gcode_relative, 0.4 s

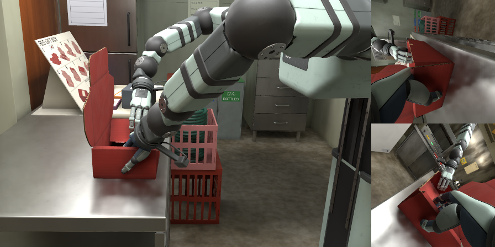R 487 -166 899, 11 16 -98, 11 98 17, 42, tips 13 18 105, 18 70 106, 3 74 105, -11 76 102. L 527 41 878, 58 -7 -81, 12 99 0, 5, tips 12 -31 104, 17 -49 104, 3 -49 105, -10 -49 102. Base. Camera 499 828 1244, -13 -94 -31, -99 13 2

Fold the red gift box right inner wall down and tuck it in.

T1 G91 G1 X1.4 Y2.6 Z-15.4 A-7.8 B1.1 C-0.3 S57.4
T1 M100 (thumb) -1.5 -19.1 -1.2
T1 M100 (index) -0.1 5.6 -1.1
T1 M100 (middle) 0.0 -0.3 0.0
T1 M100 (ring) 0.0 -0.6 0.0
T2 G91 G1 X0.2 Y0.7 Z-0.1 A0.0 B0.0 C0.0 S0.0
